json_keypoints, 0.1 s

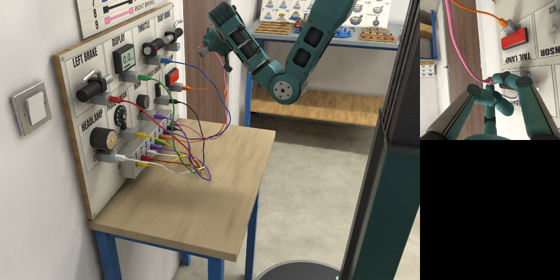R 493 -238 1147, 65 -60 -46, 75 41 52, 21, tips 0 29 103, 12 7 149, -12 7 149. Base. Camera 121 970 1511, 25 -83 -50, -96 -29 0
{"arm": {"points": [415.0, -165.9, 1202.4, 477.5, -246.8, 1136.3, 508.4, -230.0, 1157.7], "thumb": [0.0, 28.8, 103.3], "index": [12.0, 6.9, 149.4], "middle": [-12.1, 7.0, 149.1]}, "base": [0.0, 0.0, 0.000]}

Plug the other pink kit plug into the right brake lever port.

{"arm": {"points": [451.1, -163.0, 1206.9, 520.4, -239.7, 1144.5, 540.0, -227.1, 1156.3], "thumb": [0.0, 28.7, 103.4], "index": [-0.6, -0.9, 141.6], "middle": [0.3, -0.7, 141.5]}, "base": [0.1, 0.0, 0.000]}
